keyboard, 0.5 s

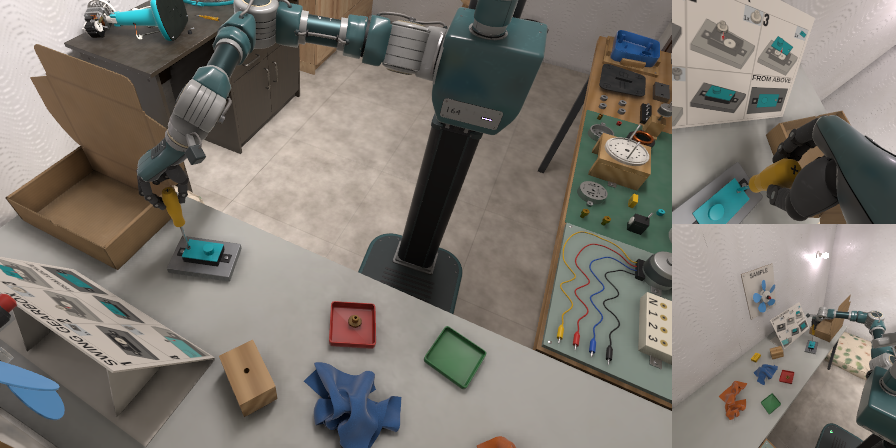R -309 651 604, 4 100 -2, -97 3 -26, 22, tips 15 27 124, 24 63 125, 6 64 126, -10 43 56, -22 42 51. Base. Camera 1645, 4 76 65, 100 -5 0

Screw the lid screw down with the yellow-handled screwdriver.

> r3 w2 e49 x15
